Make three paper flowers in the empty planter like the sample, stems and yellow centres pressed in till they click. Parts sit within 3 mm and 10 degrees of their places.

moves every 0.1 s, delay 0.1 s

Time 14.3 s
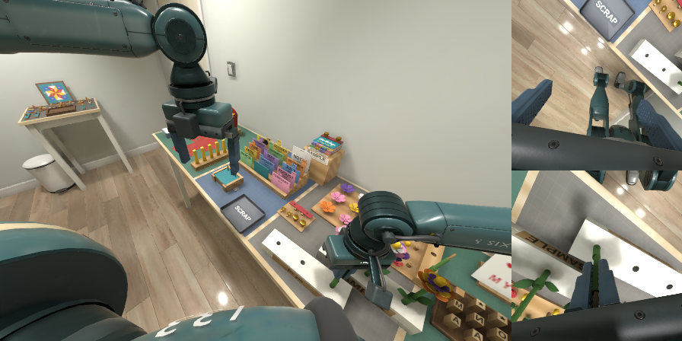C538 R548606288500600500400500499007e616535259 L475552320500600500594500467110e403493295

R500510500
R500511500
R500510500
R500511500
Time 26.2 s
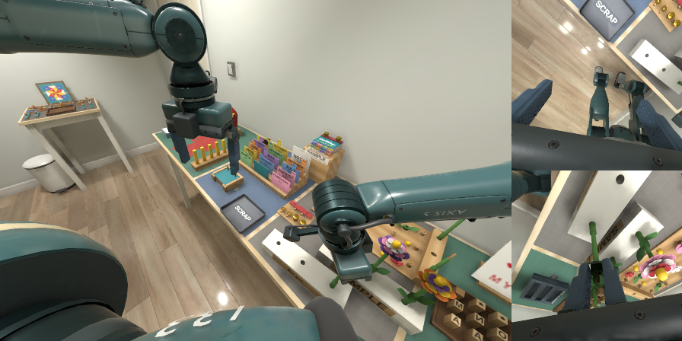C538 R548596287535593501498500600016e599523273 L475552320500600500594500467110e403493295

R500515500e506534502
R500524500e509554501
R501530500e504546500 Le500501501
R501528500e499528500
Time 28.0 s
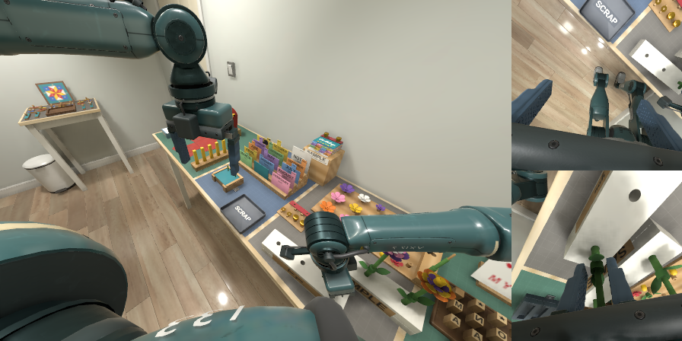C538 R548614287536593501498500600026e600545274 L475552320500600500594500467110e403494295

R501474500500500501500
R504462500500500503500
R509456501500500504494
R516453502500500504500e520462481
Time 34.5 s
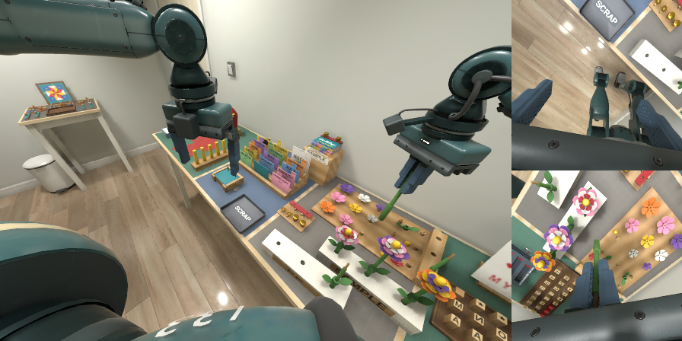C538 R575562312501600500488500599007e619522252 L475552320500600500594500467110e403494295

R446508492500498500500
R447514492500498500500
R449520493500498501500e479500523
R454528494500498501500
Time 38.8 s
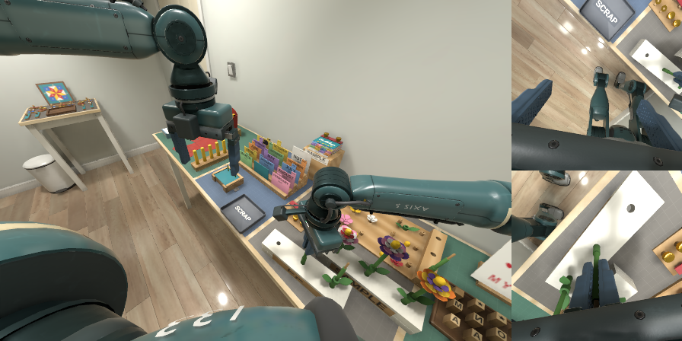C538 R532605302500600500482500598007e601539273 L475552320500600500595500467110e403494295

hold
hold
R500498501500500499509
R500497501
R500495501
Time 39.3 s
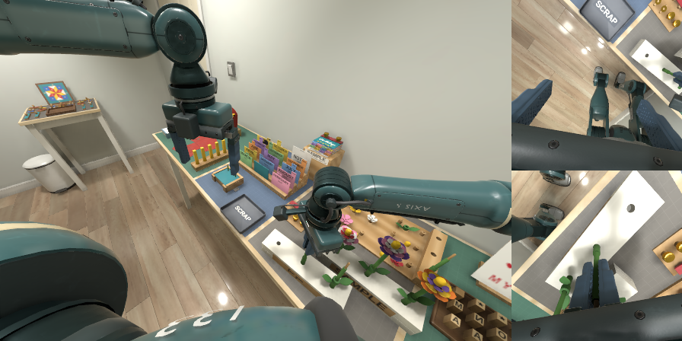C538 R533605302499600500482500598007e601539273 L475552320500600500594500467110e403494295

R500494501500500500509
hold
hold
hold
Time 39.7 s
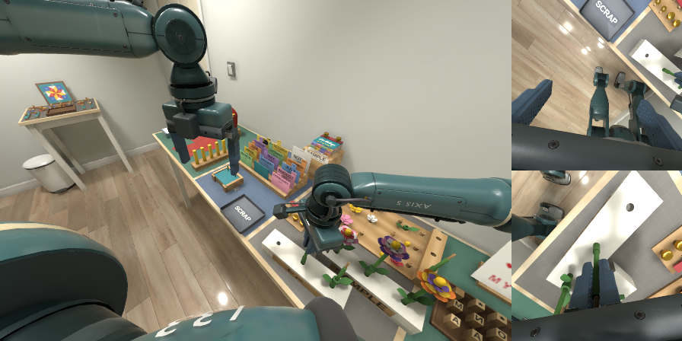C538 R533604302500600500482500598008e601538273 L475552320500600500594500467110e403494295

R500499501500500500513
hold
hold
hold
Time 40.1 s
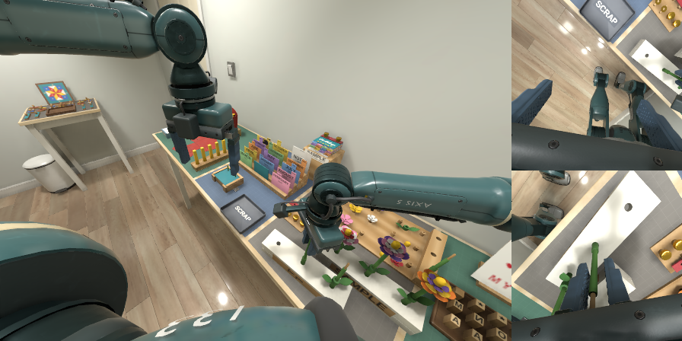C538 R533603302500600500482500598021e601538273 L475552320500600500594500467110e403494295

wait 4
R500501499
hold
hold
hold
R506490501500503499500
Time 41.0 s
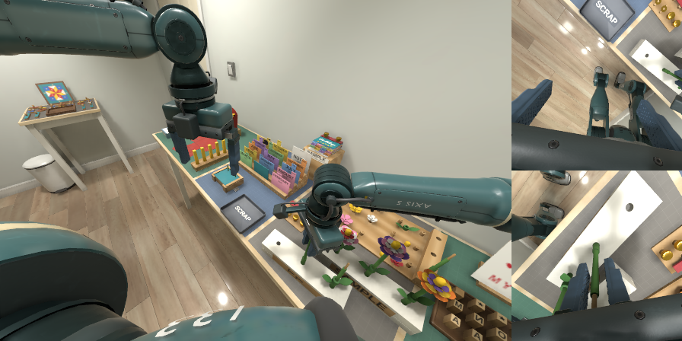C538 R533603302500600500482500598021e601538273 L475552320500600500594500467110e403494295

R513479503500506498503
R523469505501510496500
R533465506501513494500
R542466508500515494500e515476483
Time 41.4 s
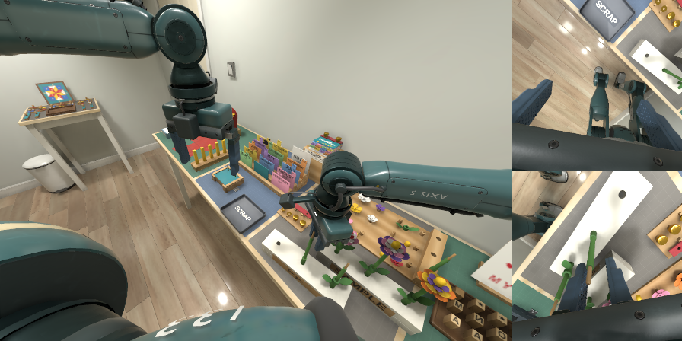C538 R536598303502600500488500599024e604533271 L475552320500600500594500467110e403494295

R548470509500515494500
R552477510499515493500
R554485510499515493500
R556496510499515493500
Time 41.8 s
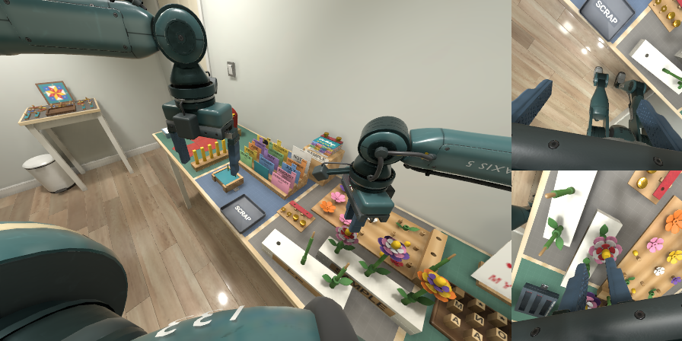C538 R558583307512599499512500599024e611525263 L475552320500600500594500467110e403494295

R556506510499515494500
R554516509498515494500
R551524509498515494500
R547531508497514493500
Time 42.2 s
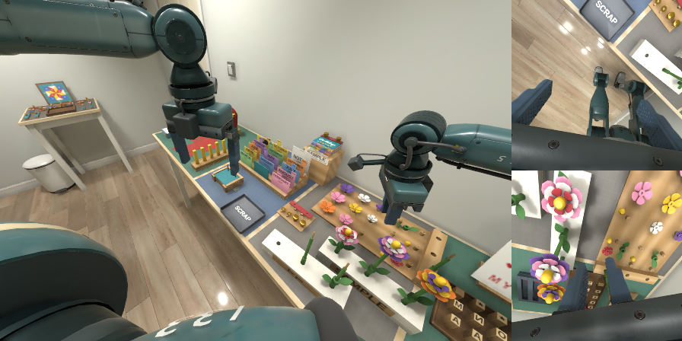C538 R582584311520598493534500594024e617526256 L475552320500600500594500467110e403494295

R543536507497514494500
R538540506497515494500
R534544505497515494500
R529546504497514494500
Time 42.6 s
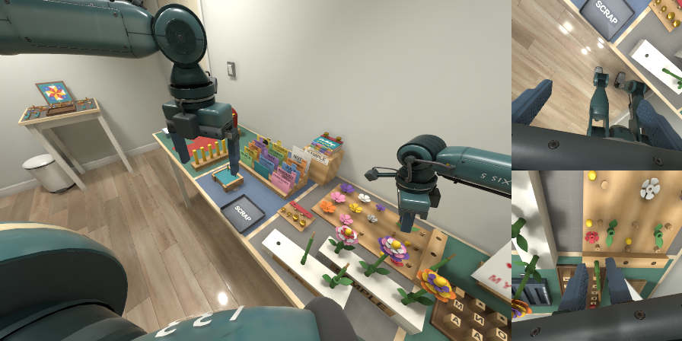C538 R601599314526595483554501584024e617533257 L475552320500600500594500467110e403494295

R524546503497513495500e489520514
R516539502498508497500
R508529502500503499500
R503516501
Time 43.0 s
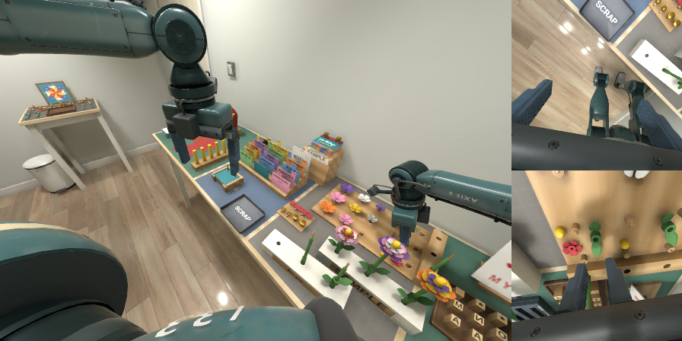C538 R611618316528592473569500573024e613542262 L475552320500600500594500467110e403494295

hold
hold
R500500500
R500501500
R498504501
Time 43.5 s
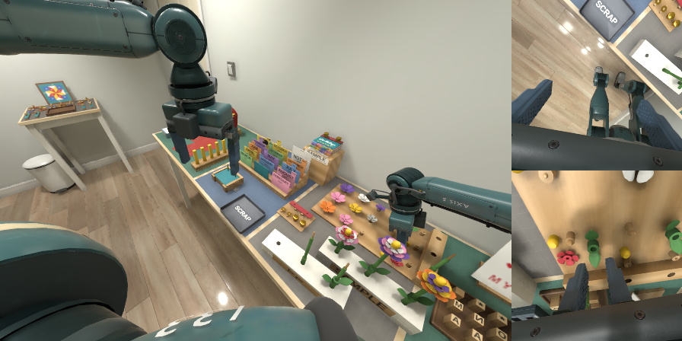C538 R612622316528592474569500572024e613544262 L475552320500600500594500467110e403494295

R497508501
R498514501
R500518500
R500517500
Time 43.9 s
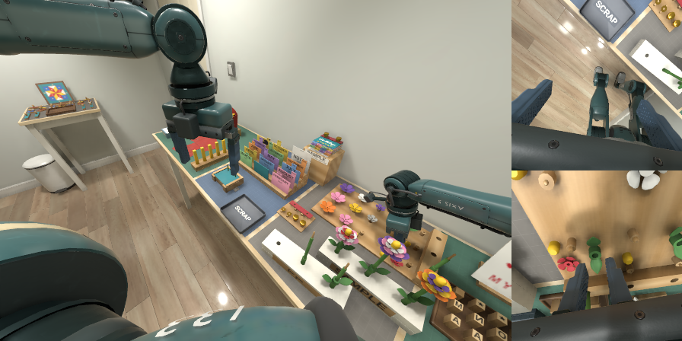C538 R611625316528592474569500572024e612546263 L475552320500600500594500467110e403494295

R500511500
R500505500
R500502500
hold
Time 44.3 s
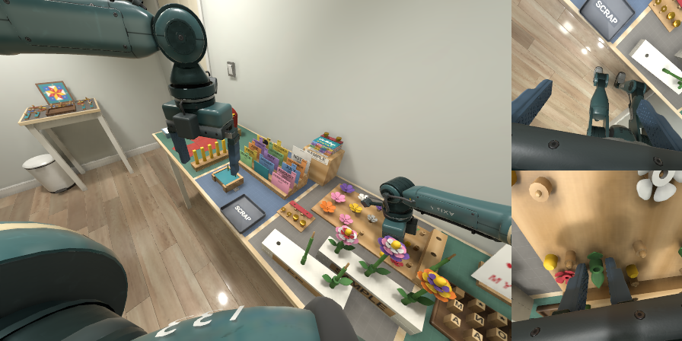C538 R611631316528592474569500573024e611549264 L475552320500600500594500467110e403494295

R500500500500500500497
R500500500500500500496
hold
R500500500500500500497
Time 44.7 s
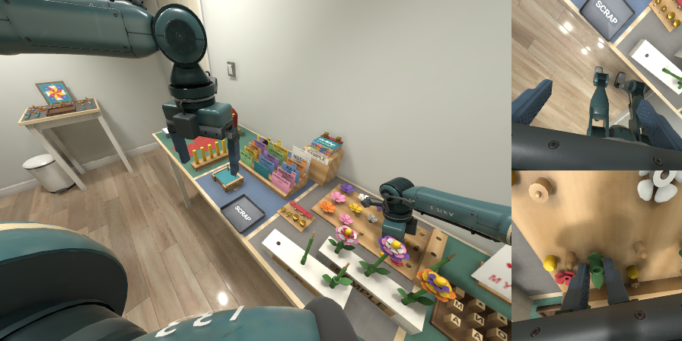C538 R611631316528592474569500573020e611549264 L475552320500600500594500467110e403494295

hold
R500500500500500500497
hold
hold
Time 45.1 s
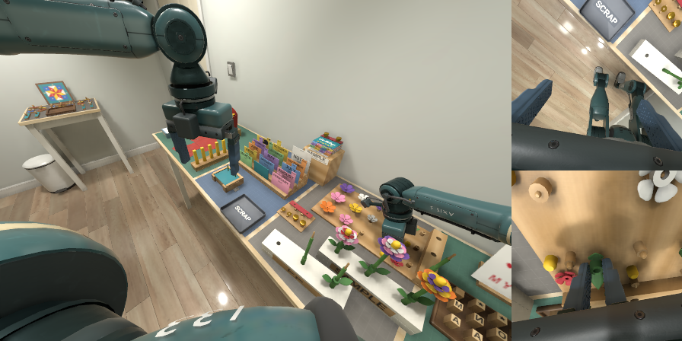C538 R611631316528592474569500573016e611549264 L475552320500600500594500467110e403494295

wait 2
R496490500500497500500
R490478500500494500500
R480469500500491500500
R471464499500488500500
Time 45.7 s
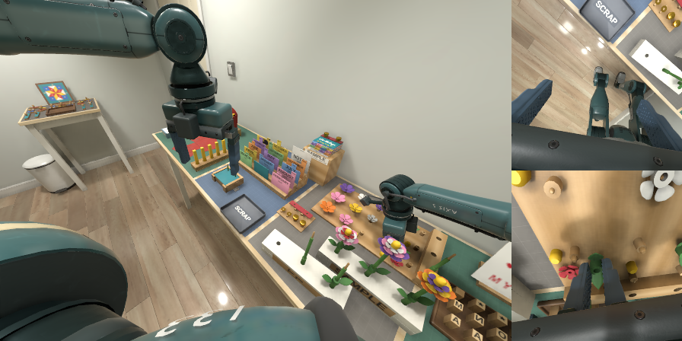C538 R609626316529592475566500575016e612546263 L475552320500600500594500467110e403494295

R465463499500486500500
R462464499500485500500
R459466499499485500500
R457467499499486500500
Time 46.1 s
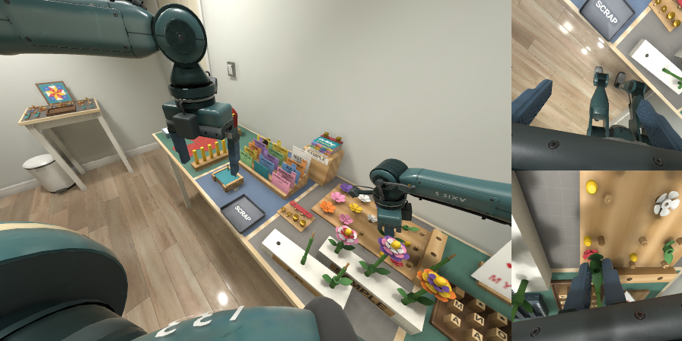C538 R595611316534592482549499587016e612538263 L475552320500600500594500467110e403494295

R455469499500486500500
R455471498500486501500
R453473498499486501500e481484515
R452475499499486500500e476482517
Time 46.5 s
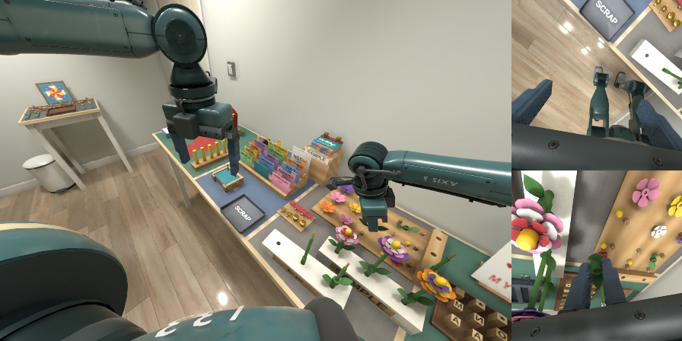C538 R576597315537592489530499596016e607531268 L475552320500600500594500467110e403494295

R451477499500485500500e474485517
R451479499500485500500e471482516
R452479499500486500500e468478515
R455480498500487500500e469479512
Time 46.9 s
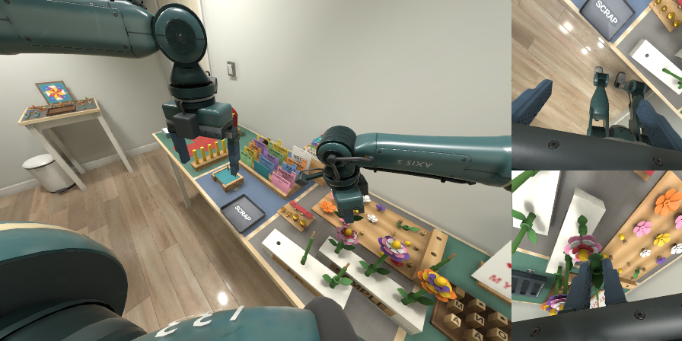C538 R555587314538592498508499600016e596523275 L475552320500600500594500467110e403494295

R465484499500492501500e474482508
R477488499e481482503
R488493499e487487501
R494496500500500500500e494495501
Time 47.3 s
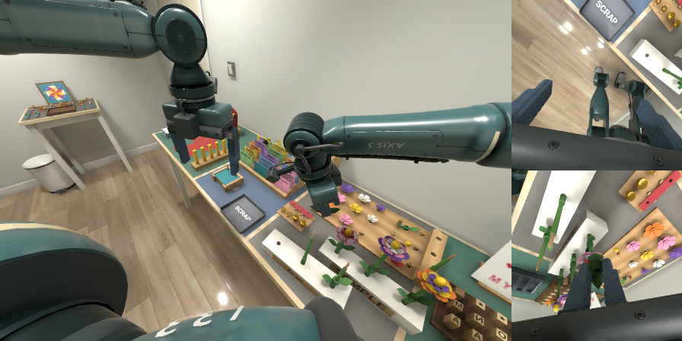C538 R540580314538592502495500600016e584515279 L475552320500600500594500467110e403494295

R497498500
R499500500
hold
hold
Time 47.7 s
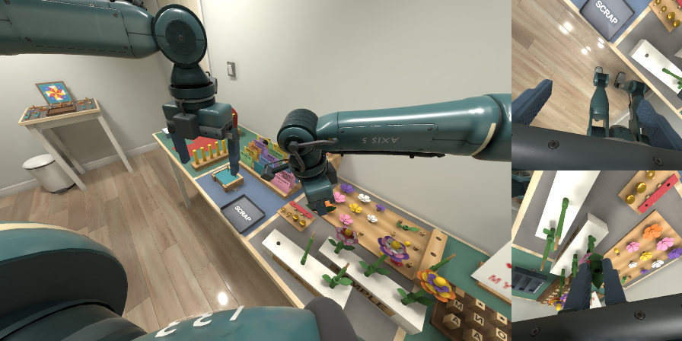C538 R538579313538592502495500600016e583514279 L475552320500600500594500467110e403494295

R498501494
R495501488
R492502484
R491504482
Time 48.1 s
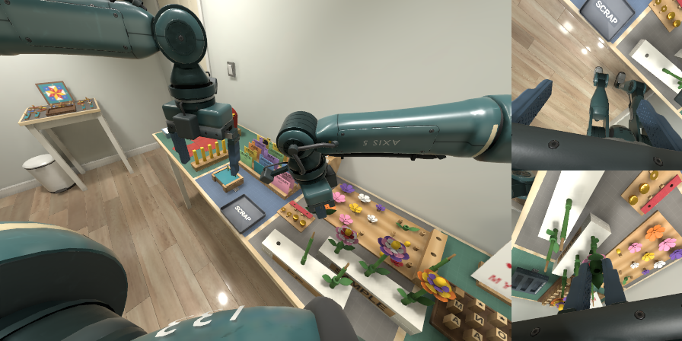C538 R537579311538592502495499600016e583513279 L475552320500600500594500467110e403494295

R492505482
R493505484
R495505488
R497504492
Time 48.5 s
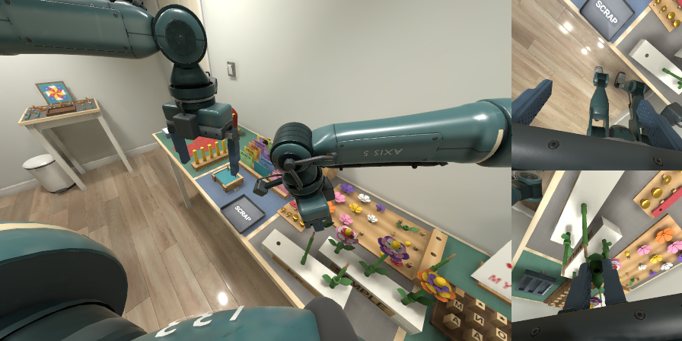C538 R534581304538592502495499600016e582513279 L475552320500600500594500467110e403494295

hold
R499502499
R499505500
R500508500
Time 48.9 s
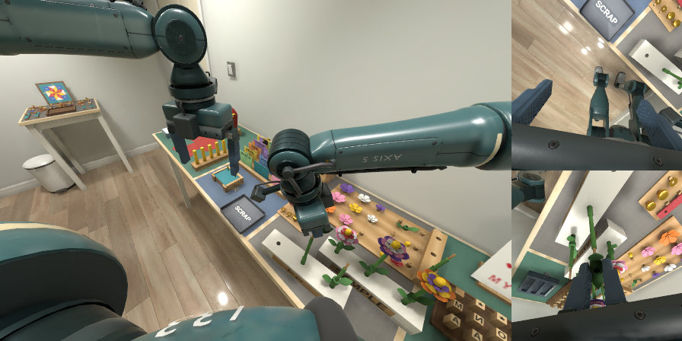C538 R533583301538592502495500600016e582514279 L475552320500600500594500467110e403494295

R501511500
R500512500
R500511500
R500508501
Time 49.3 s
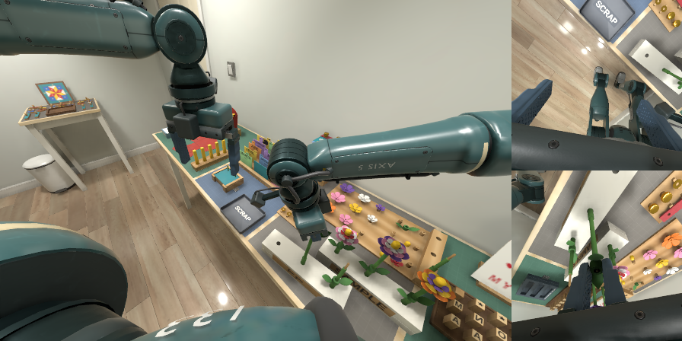C538 R533587301538592502495500600016e581516280 L475552320500600500594500467110e403494295

R500507500
R500506500
hold
hold
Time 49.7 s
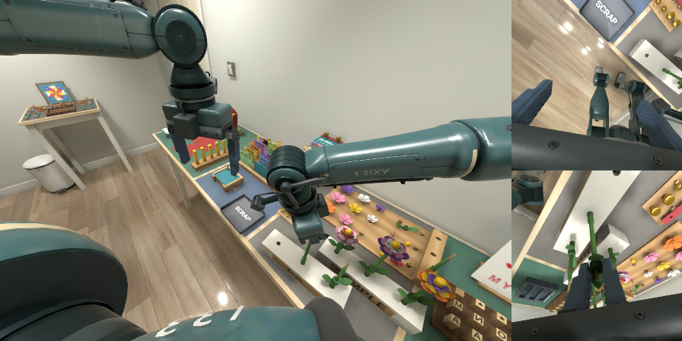C538 R533590302538592502495499600016e581517281 L475552320500600500594500467110e403494295

hold
R500500500
R500498500
hold
R500500500
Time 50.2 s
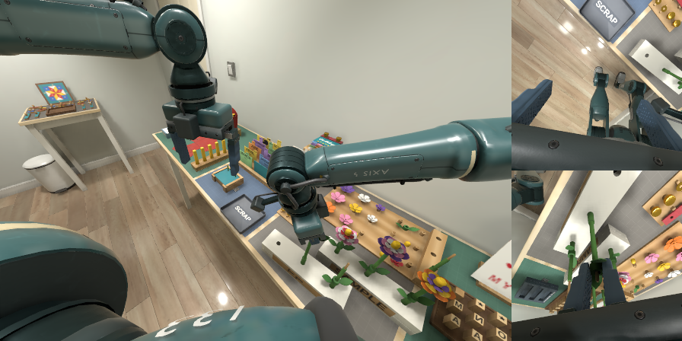C538 R533590302538592502495500600016e581517281 L475552320500600500594500467110e403494295

R500503500
R500505500
hold
R500504500
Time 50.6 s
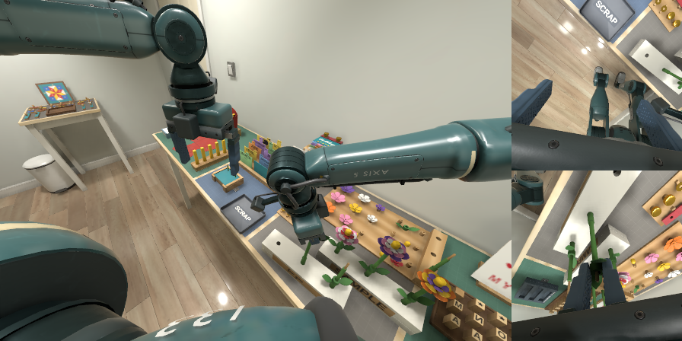C538 R533590302538592502495499600016e581518281 L475552320500600500594500467110e403494295

hold
hold
R500500500
R500497500
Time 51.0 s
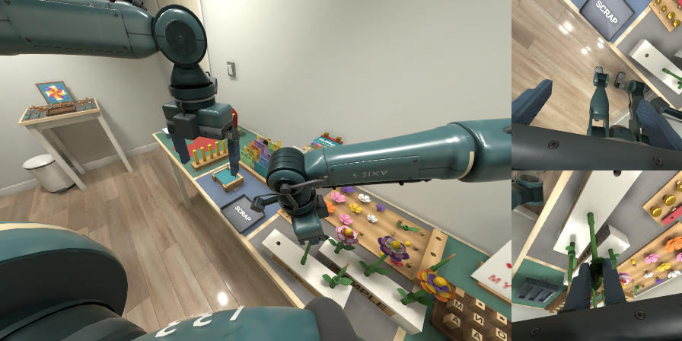C538 R533590302538592502495500600016e581518281 L475552320500600500594500467110e403494295

hold
R500499500
R500503500
R500505500
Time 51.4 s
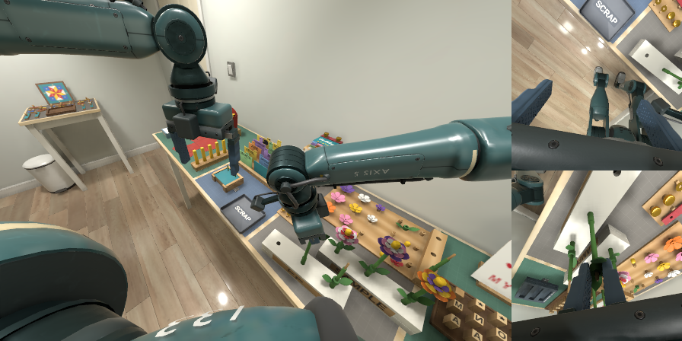C538 R533590302538592502495500600016e581517281 L475552320500600500594500467110e403494295

hold
hold
R500500500
R500497501
hold
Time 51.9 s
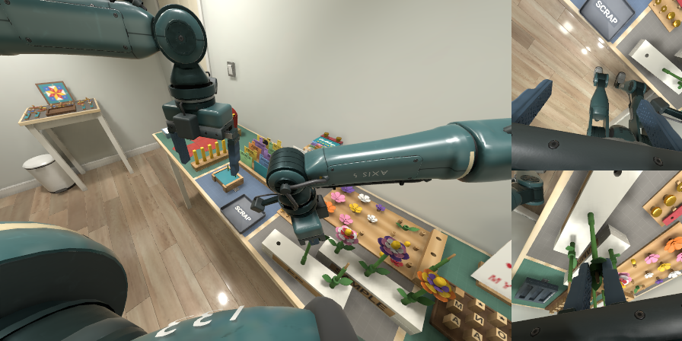C538 R533590302538592502495500600016e581518281 L475552320500600500594500467110e403494295

R500499500
R500503500
R500505500
hold
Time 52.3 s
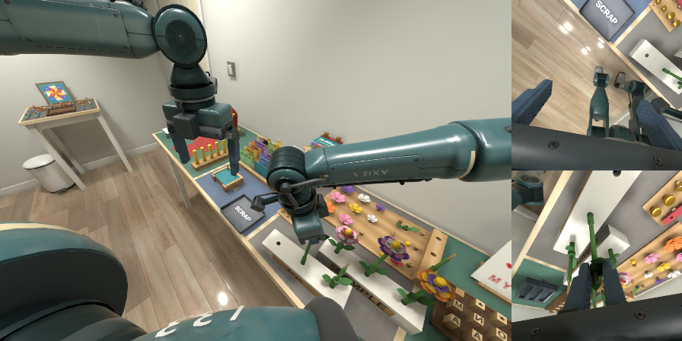C538 R533590302538592502495500600016e581518281 L475552320500600500594500467110e403494295

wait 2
R500500500
R500497500
hold
R500499500
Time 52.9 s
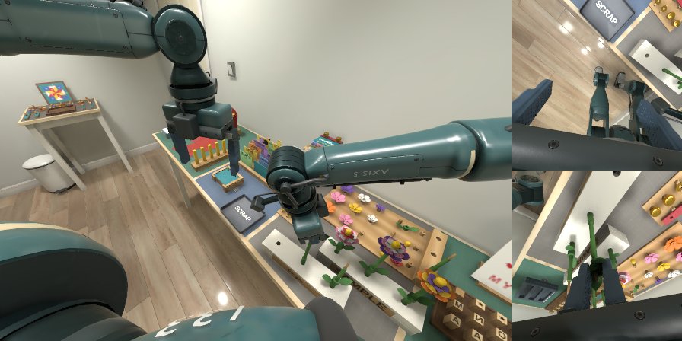C538 R533590302538592502495500600016e581518281 L475552320500600500594500467110e403494295

R500503500
R500505500
hold
hold
